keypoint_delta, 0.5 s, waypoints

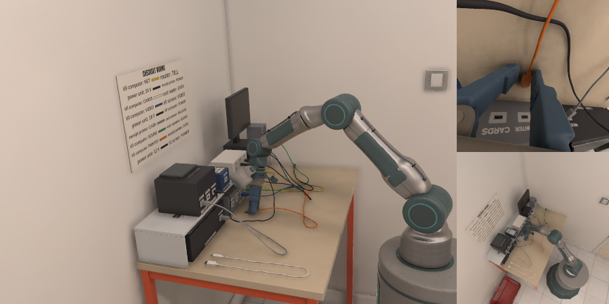R 37 757 1547, -18 96 -22, -26 -26 -93, 26. Base. Camera 1594, -2 31 95, 100 8 0

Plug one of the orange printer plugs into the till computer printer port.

R500506500492493474505506522 B500500500
